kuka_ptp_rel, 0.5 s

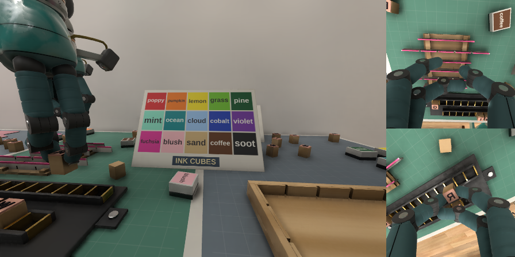R joints 132 11 -76 90 100 -88 -135, 324 184 67, -1 0 -100, -46 -89 0, 0, tips 0 -14 145, 12 15 146, -12 -11 127. L joints 119 93 -82 112 -76 87 -45, 476 315 90, 0 0 -100, 0 -100 0, 7, tips 0 21 146, 12 -20 147, -12 13 126. Torso joints 349. Base. Camera 183 8 125, 98 9 -19, 9 -100 0

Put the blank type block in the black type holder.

R: PTP_REL {A1 -0.82, A2 -0.30, A3 -0.65, A4 0.32, A5 -1.14, A6 0.77, A7 0.04}
L: GRIP(7.1)
